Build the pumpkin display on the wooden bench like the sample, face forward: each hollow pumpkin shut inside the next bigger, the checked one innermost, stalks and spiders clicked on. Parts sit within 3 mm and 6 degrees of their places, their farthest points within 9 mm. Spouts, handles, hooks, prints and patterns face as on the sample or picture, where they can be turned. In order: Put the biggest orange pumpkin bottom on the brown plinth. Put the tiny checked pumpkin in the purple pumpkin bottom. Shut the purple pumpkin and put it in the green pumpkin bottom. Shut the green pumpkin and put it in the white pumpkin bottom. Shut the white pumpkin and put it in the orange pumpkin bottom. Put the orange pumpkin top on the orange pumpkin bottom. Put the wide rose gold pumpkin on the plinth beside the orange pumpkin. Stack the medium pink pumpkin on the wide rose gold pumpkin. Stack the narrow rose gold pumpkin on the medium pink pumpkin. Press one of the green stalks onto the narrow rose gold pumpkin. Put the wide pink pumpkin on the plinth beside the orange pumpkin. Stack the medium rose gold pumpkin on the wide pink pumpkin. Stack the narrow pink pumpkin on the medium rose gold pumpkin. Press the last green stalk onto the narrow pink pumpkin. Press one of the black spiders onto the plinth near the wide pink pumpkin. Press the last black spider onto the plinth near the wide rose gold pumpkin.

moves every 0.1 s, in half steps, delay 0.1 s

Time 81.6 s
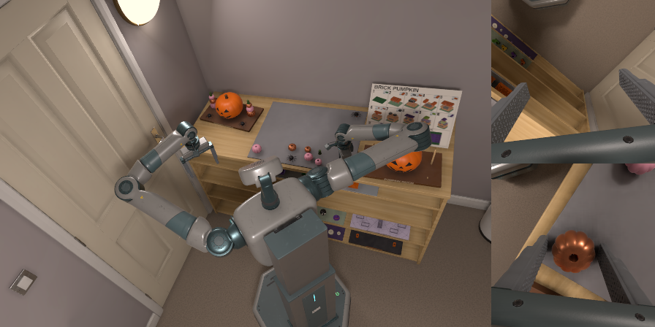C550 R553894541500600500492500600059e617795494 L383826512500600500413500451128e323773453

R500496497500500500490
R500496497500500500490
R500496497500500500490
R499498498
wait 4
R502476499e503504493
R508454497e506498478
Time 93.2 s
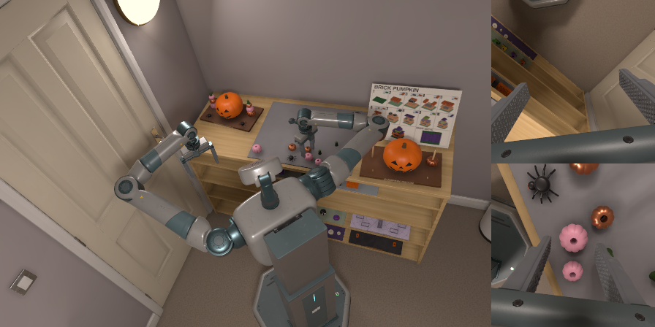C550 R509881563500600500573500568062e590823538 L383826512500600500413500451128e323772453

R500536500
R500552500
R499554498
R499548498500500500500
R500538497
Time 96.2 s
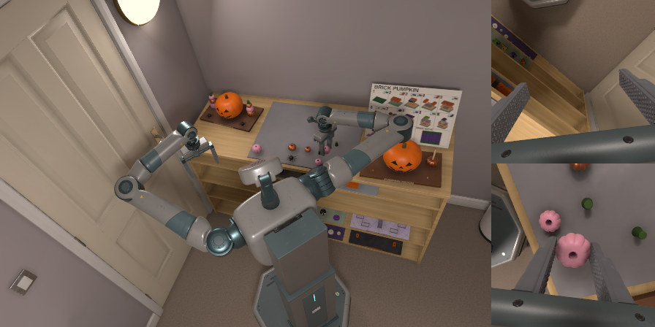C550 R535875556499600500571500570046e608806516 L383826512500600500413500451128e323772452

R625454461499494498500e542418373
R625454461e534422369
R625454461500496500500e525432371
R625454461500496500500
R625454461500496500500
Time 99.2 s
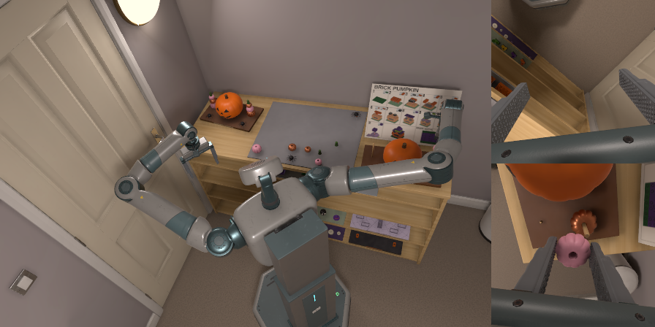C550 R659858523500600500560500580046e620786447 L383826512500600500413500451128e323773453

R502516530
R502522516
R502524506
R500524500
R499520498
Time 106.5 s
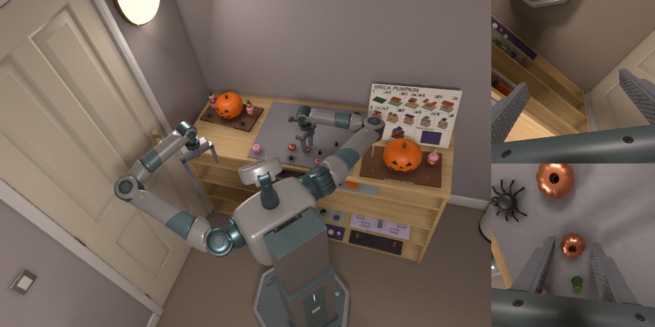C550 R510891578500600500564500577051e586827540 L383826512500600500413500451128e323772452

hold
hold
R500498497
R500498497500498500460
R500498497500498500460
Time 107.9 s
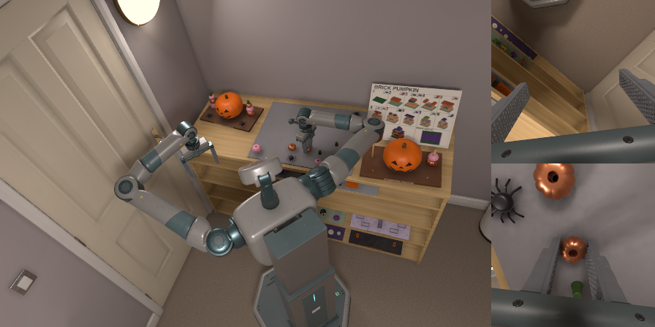C550 R510894578500600500564500577036e586828540 L383826512500600500413500451128e323772453

R506456495
R531438488
R560438477
R590440464
R608444459500498500500
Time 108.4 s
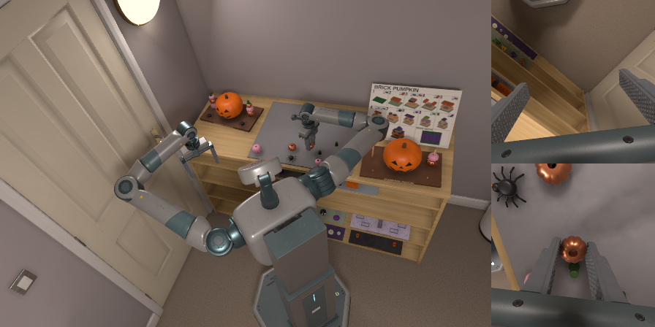C550 R516884576500600500564500577036e590824537 L382826512500600500413500451128e323772453

R619446456
R625450454
R625452451
R626452453
R626452453500498500500e550416382
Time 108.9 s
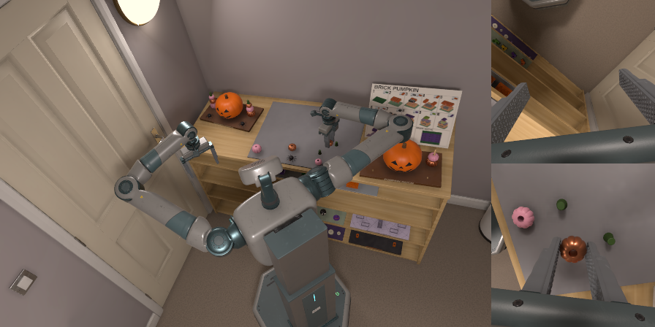C550 R542874567500600500563500578036e608806517 L383826512500600500413500451128e323772452

R626452453e540424382
R626450453e532432383
R626450453e524438384
R626452453e518446388
R626452453499498498500e513456395
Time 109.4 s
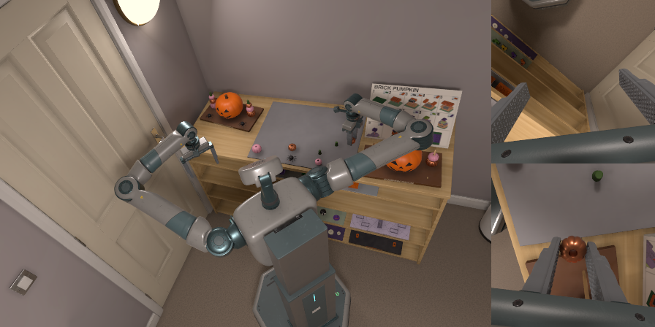C550 R569864558499600500562500578036e617789490 L383826512500600500413500451128e323772452

R628454452e509466400
R628454452
R628456452
R628456452
R628460452500498500500
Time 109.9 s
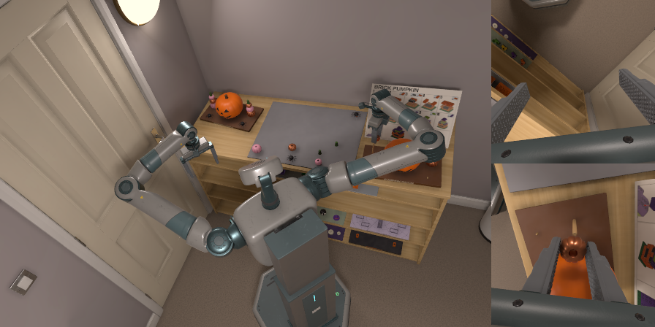C550 R594855549499600500561500579036e619781468 L383826512500600500413500451128e323773453

R630462451
R631470452
R632480451500498497500e499506458
R632496451
R632512451
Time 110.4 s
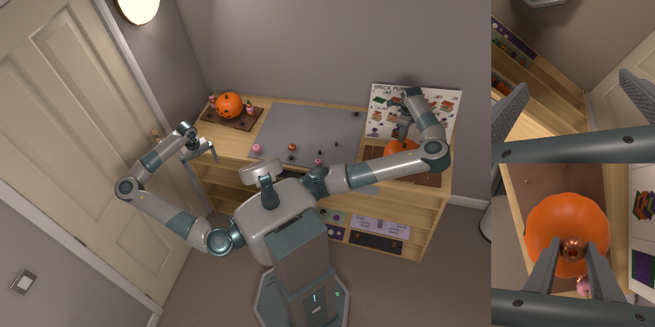C550 R622849540499600500561501580036e619779455 L383826512500600500413500451128e323773453

R630526451
R628534452
R619538456
R608536461500498497500
R585530471e507528510
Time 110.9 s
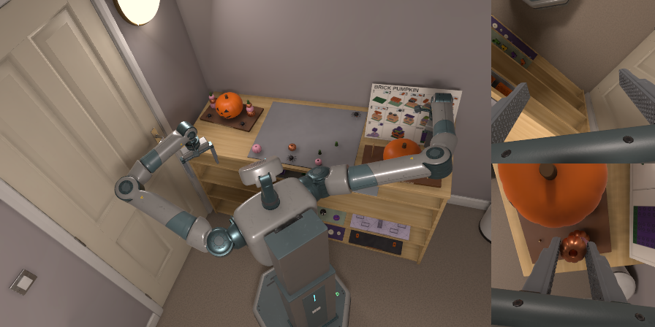C550 R652855529499600500560501580036e620784451 L383826512500600500413500451128e323773453

R561522478
R534512485
hold
hold
hold
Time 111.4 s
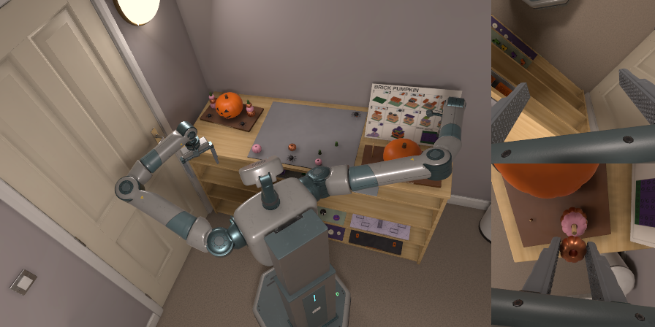C550 R662859526500600500559500581036e620788452 L383826512500600500413500451128e323773452

R499498498
R497498500
R491494504
R484492509
R481502511
R483516507
R490526503
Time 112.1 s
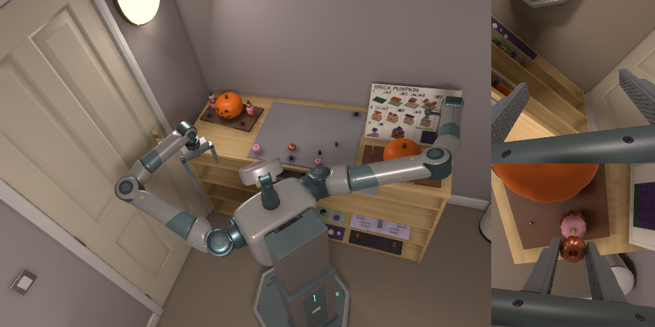C550 R661858527500600500559500580036e620787452 L383826512500600500413500451128e323773453

R497526500
R499524498
R499520498
hold
R499504498
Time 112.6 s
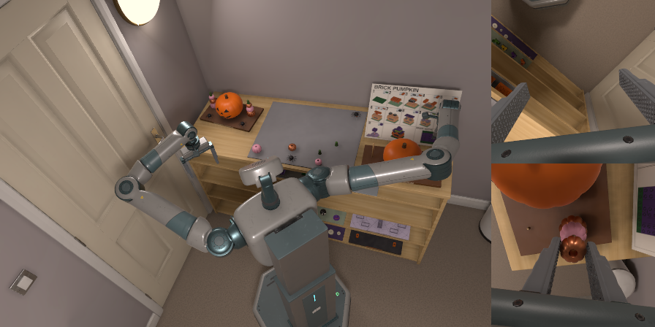C550 R659864528500600500559500580036e621789452 L383826512500600500413500451128e323773453

hold
hold
hold
R499516498
R499534498
R499544498
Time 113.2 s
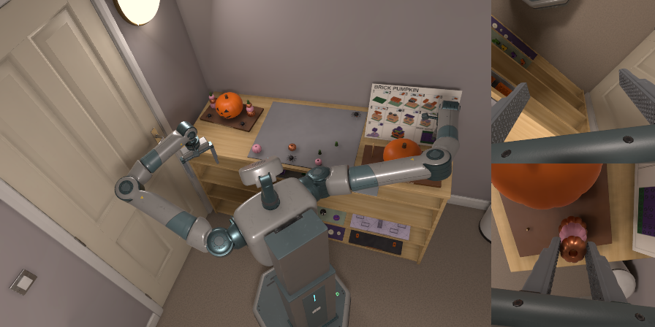C550 R659865528500600500559500580036e621789452 L383826512500600500413500451128e323773453

R499538498e504522502
R499524498
hold
hold
hold
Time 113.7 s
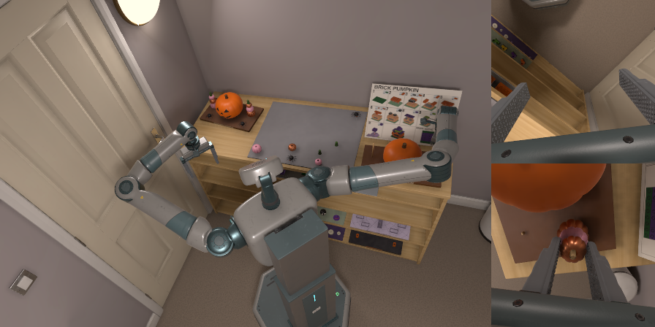C550 R659873528500600500559500580036e622793453 L383826512500600500413500451128e323773453

R499498498500502500512
hold
hold
hold
hold
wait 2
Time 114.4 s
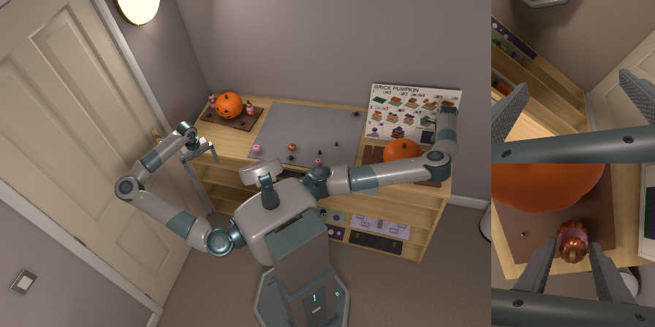C550 R659873528500600500560500580048e622793453 L383826512500600500413500451128e323773453

R496472498
R488446501
R468422511500498500500
R446418524
R426422534500496500500e494468509
R414432542500496500500e495474514
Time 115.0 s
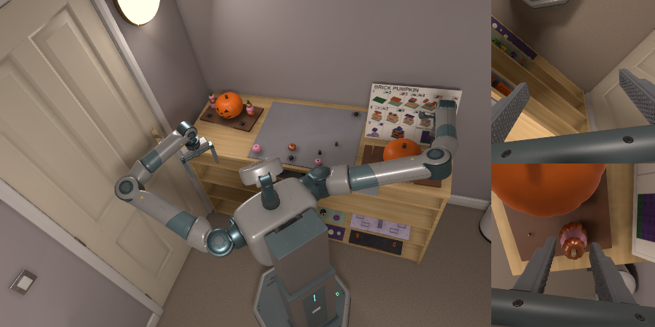C550 R655862530500600500560500580048e621787452 L383826512500600500413500451128e323773453

R401442547501496502500e497478520
R390450553501496502486e497478530
R379466558501496502500e498484538
R373482560500494500500e500492547
R370502559
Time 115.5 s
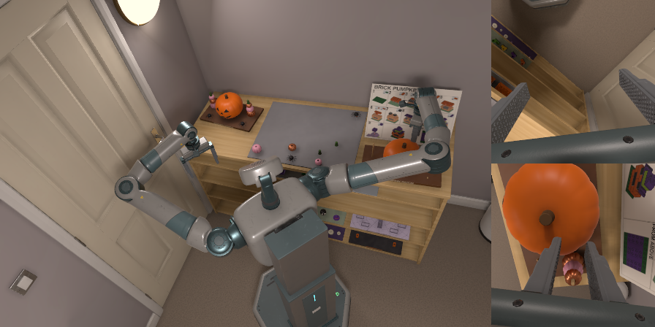C550 R634851541501600500557499582034e620782456 L383826512500600500413500451128e323773453

R373516560500494503500
R375528559
R376534560501494502500
R375540559e498524586
R376542558501494502500e495532592
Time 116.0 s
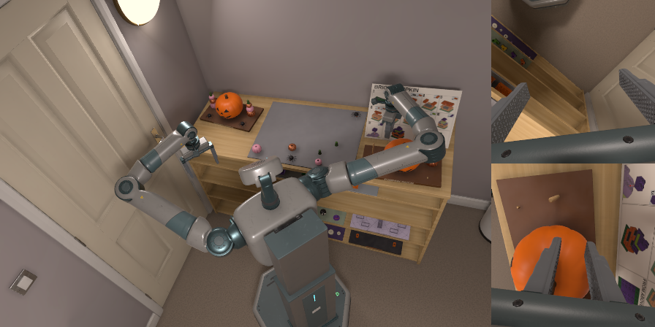C550 R607854554500600500554500584034e619782470 L383826512500600500413500451128e323773453

R378546556e494540594
R381552557501496502500e488544600
R382558556501496502500
R384562554501496502500
R384562554501494502500
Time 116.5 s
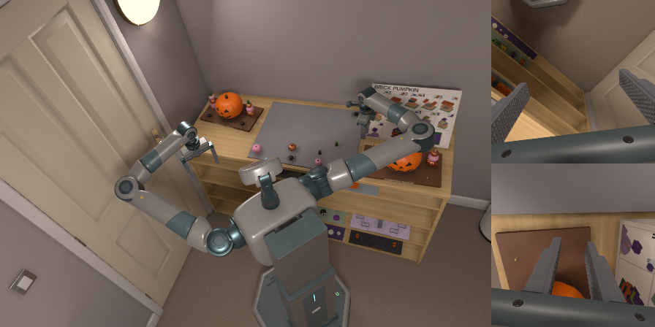C550 R581865566500600500551500586034e617790490 L383826512500600500413500451128e323773453

R385562553
R393560550500496500500
R402554546500496500500
R424542535
R444530525503498500500
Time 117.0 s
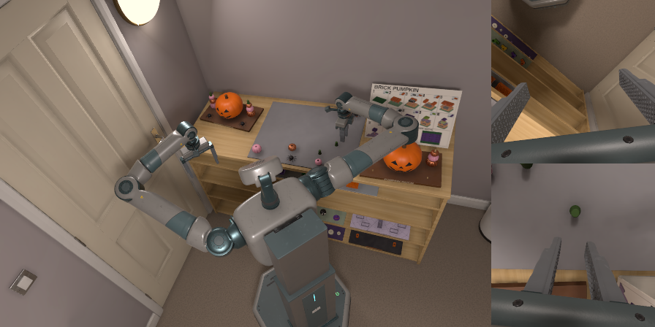C550 R558878578500600499549501587034e610803512 L382826512500600500413500451128e323772452

R468514513
hold
hold
hold
hold
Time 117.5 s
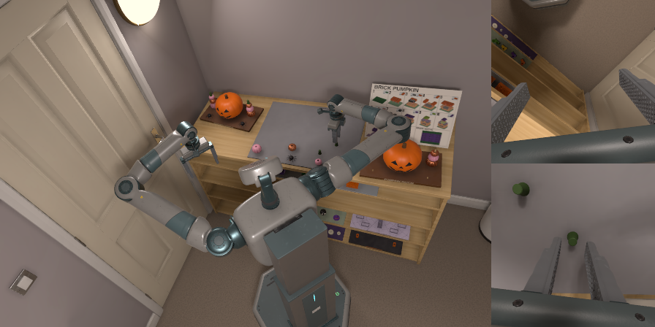C550 R550883582500600500548500588034e607808518 L383826512500600500413500451128e323772452

R499514496
R499530496
R499544496
R498546497
R499540498
R499530498
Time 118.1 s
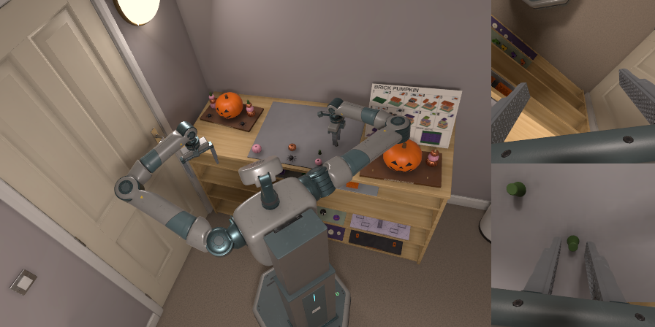C550 R550889581500600500548500588034e606809519 L383826512500600500413500451128e323772452

R500518497
hold
hold
hold
R500496497500500500466
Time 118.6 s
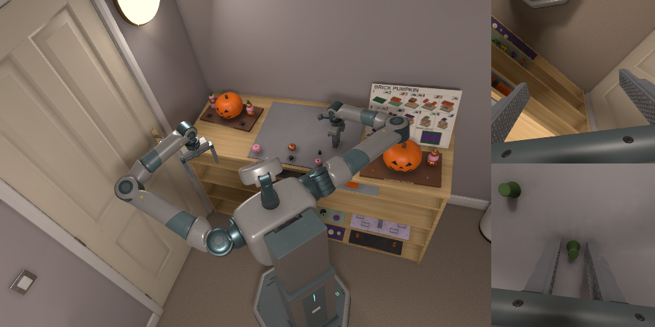C550 R550894581500600500548500588034e606810519 L383826512500600500413500451128e323772452

hold
hold
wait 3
R500476497
R505456494
R527438483
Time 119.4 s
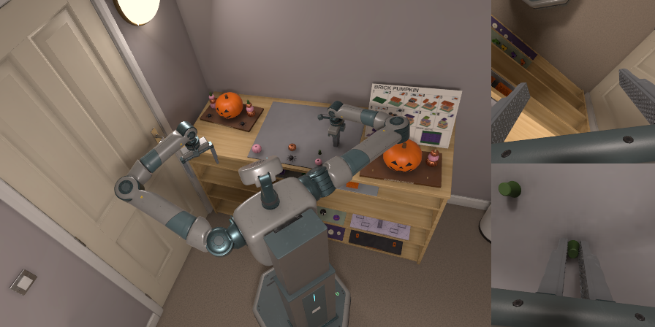C550 R550893581500600500548500588016e606810519 L383826512500600500413500451128e323772452

R552436470
R578432458
R597430450e536440417
R606428445e537440404
R607428443
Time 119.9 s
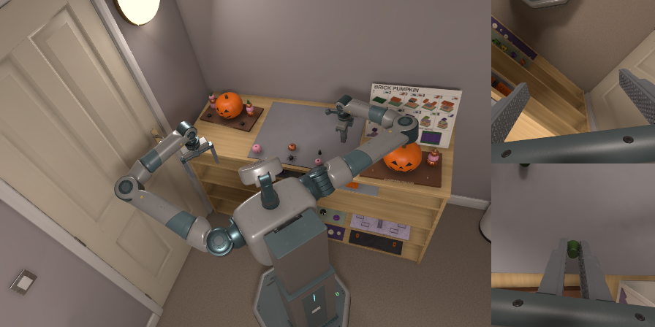C550 R562880576500600500548500588016e612800508 L383826512500600500413500451128e323772452

R607428443
R607428443
R609430443
R611434442
R614440439e508470413
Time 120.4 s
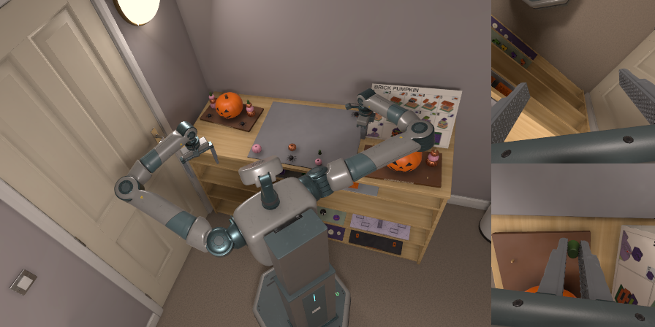C550 R585865564499600500548500588016e618787486 L382826512500600500413500451128e323772452

R616446438
R616452438
R620458438
R620462438
R622468436e499494441
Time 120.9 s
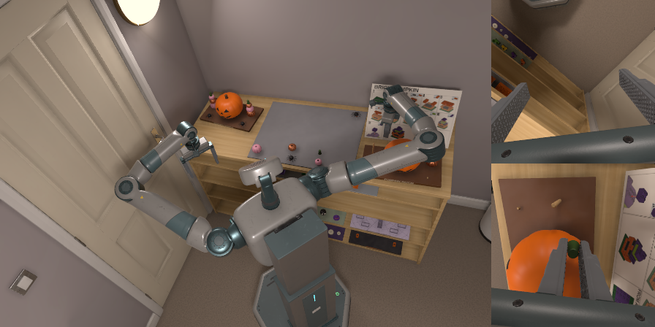C550 R610854552499600500548500588016e619781467 L383826512500600500413500451128e323773452

R622476436e500500453
R623486435e501506457
R625496434e501508464
R623504435
R616508438
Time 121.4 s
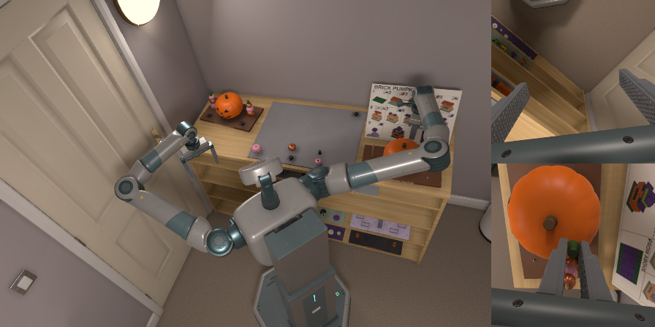C550 R637850539499600500548500588016e619781456 L383826512500600500413500451128e323772453

R603508445
R582506456
R558504468
R533502481
hold
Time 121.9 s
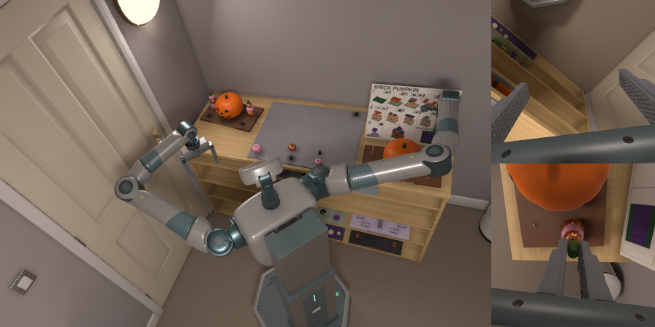C550 R657852529499600500548500588016e620783453 L383826512500600500413500451128e323773453

hold
hold
hold
R498522497
R499544496
R498558497
